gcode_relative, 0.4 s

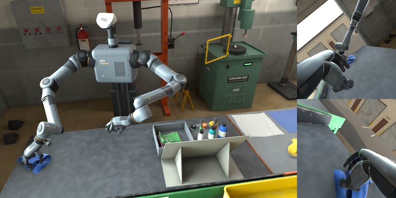R 678 -354 875, 1 0 -100, 58 -82 1, 35, tips 17 21 123, 26 73 124, 6 73 124, -13 40 67. L 540 88 1015, 4 -42 -91, -6 91 -42, 34, tips 17 -22 123, 26 -72 124, 6 -72 124, -13 -40 67. Base. Camera 1477 412 1782, -86 -11 -50, -11 99 -4

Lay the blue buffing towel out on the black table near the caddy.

T1 G91 G1 X-1.5 Y-0.4 Z-9.4 A0.0 B0.0 C0.0 S28.5
T1 M100 (thumb) -0.1 2.4 0.0
T1 M100 (index) 0.1 -1.1 0.0
T1 M100 (middle) 0.0 -1.1 0.0
T1 M100 (ring) 0.1 0.0 -1.1
T2 G91 G1 X0.0 Y0.0 Z0.0 A0.0 B0.0 C0.0 S33.7
